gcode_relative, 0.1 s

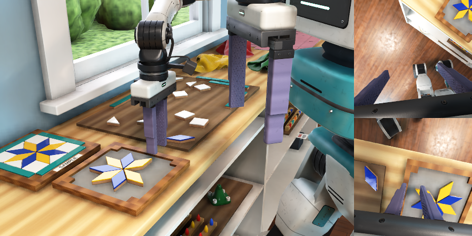R 436 -148 57, 1 0 -100, 63 78 1, 36. L 340 180 252, 0 0 -100, 0 -100 0, 128. Base. Camera 571 701 485, -20 -90 -39, -97 22 -2

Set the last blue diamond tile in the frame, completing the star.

T1 G91 G1 X-12.7 Y-15.8 Z-0.1 A-0.4 B-0.1 C0.7 S36.1
